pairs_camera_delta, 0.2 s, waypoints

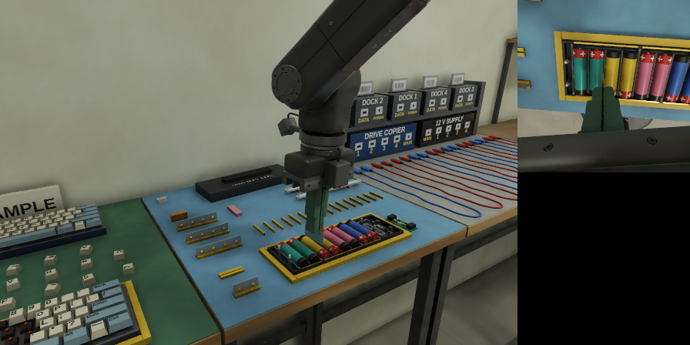R 91 83 569, -3 95 32, 79 -17 59, 1. Base. Camera 337, -2 -94 -34

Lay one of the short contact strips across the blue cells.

position x=+73 y=-4 z=+22 rotation rx=+1.2 ry=-47.7 rz=-14.6 grip=-1 | base forward=+0 left=+0 turn_left=+0.0
